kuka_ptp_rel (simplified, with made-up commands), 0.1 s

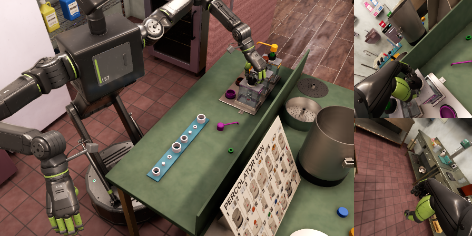R joints 107 67 -96 97 -112 76 -126, 540 -396 265, 1 0 -100, 93 -37 1, 50, tips 15 14 124, 21 79 125, 4 80 125, -12 80 122, -27 82 109. L joints 48 107 -63 107 88 -37 15, 378 537 154, 0 0 -100, -99 -13 0, 32, tips 15 -24 124, 24 -72 125, 6 -71 125, -10 -41 58, -21 -40 52. Torso joints 392. Base. Camera 1016 -423 1066, -54 43 -73, 63 78 -1

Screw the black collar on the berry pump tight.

R: GRIP(50.6)
L: PTP_REL {A1 3.37, A2 -1.18, A3 -2.32, A4 -3.00, A5 7.95, A6 -2.44, A7 -13.93}
L: GRIP(17.6)
